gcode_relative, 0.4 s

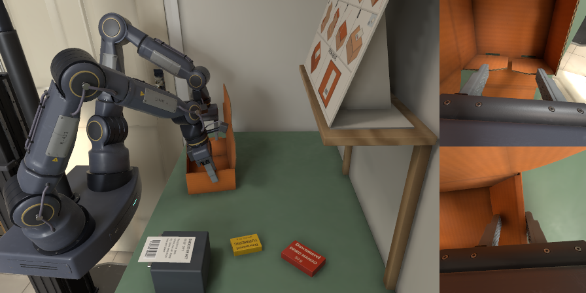R 454 83 55, 28 7 -96, 22 -98 0, 37. L 387 284 84, 0 -1 -100, -97 -22 0, 75. Base. Camera 647 -762 603, -17 87 -46, 99 16 -7

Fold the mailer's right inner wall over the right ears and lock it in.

T1 G91 G1 X9.5 Y-9.5 Z-20.2 A0.7 B-6.6 C-0.1 S36.2
T2 G91 G1 X0.1 Y0.7 Z-0.3 A0.0 B0.0 C0.0 S76.3
